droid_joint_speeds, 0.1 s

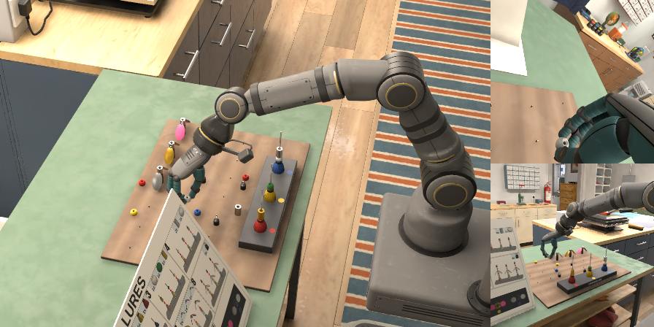R joints -9 22 1 88 28 39 -48, 563 147 91, 1 0 -100, 77 64 1, 7, tips 12 30 104, 20 50 105, 6 48 105. Torso joints 448. Base. Camera 215 1253 1232, 15 -72 -67, -97 -23 3

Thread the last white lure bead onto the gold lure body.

[-0.05, -0.79, 0.01, 0.66, -0.10, 0.09, 0.17, 1.00, 0.000, 0.000, 0.000, 0.000, 0.000, 0.000, 0.000, 0.000, 0.000, 0.000, 0.000, 0.000, 0.00]
